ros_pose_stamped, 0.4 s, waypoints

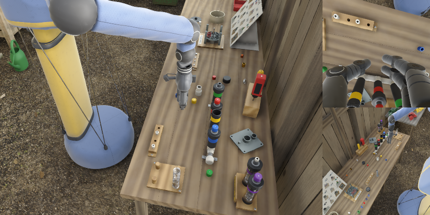R 673 -431 167, 1 2 -100, -11 99 2, 25, tips 0 -24 177, 15 23 178, -15 23 179. Base. Camera 720 -1337 1019, -11 70 -70, 99 16 0
pose: {position: {x: 0.6731, y: -0.4314, z: 0.1667}, orientation: {x: -0.055, y: 0.998, z: 0.009, w: 0.005}}
gripper: {position: 0.0251}
thumb: {thumb_x: 0.0000, thumb_y: -0.0244, thumb_z: 0.1768}
index: {index_x: 0.0152, index_y: 0.0231, index_z: 0.1780}
middle: {middle_x: -0.0152, middle_y: 0.0233, middle_z: 0.1785}
base: {forward: 0.0000, left: 0.0000, turn_left: 0.000}

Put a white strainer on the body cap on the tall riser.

pose: {position: {x: 0.6186, y: -0.4705, z: 0.1267}, orientation: {x: -0.398, y: 0.917, z: 0.010, w: 0.000}}
gripper: {position: 0.0253}
thumb: {thumb_x: 0.0000, thumb_y: -0.0245, thumb_z: 0.1769}
index: {index_x: 0.0152, index_y: 0.0236, index_z: 0.1785}
middle: {middle_x: -0.0152, middle_y: 0.0232, middle_z: 0.1786}
base: {forward: 0.0000, left: -0.0001, turn_left: -0.001}
